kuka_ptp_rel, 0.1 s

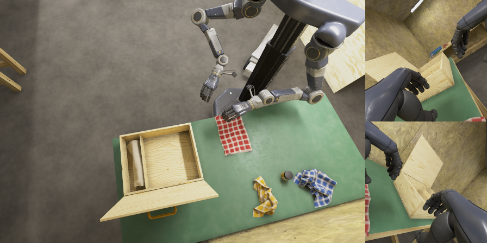R joints 52 62 -124 106 -33 -48 101, 509 -74 991, 54 20 -82, 77 28 57, 46, tips 15 17 125, 21 77 125, 4 78 125, -13 78 122, -28 80 110. L joints 82 26 -111 106 -1 -26 26, 516 84 992, 53 -21 -82, -76 31 -57, 46, tips 15 -16 125, 21 -77 125, 4 -77 125, -13 -78 121, -28 -79 109. Torso joints 699. Base. Camera 1041 257 2060, -27 -28 -92, -72 69 0

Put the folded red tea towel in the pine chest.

R: PTP_REL {A1 -0.04, A2 0.01, A3 -0.02, A4 -0.05, A5 -0.03, A6 0.00, A7 0.06}
R: GRIP(45.4)
L: PTP_REL {A1 0.48, A2 -0.15, A3 -0.57, A4 0.12, A5 -0.58, A6 0.22, A7 0.16}
L: GRIP(45.8)
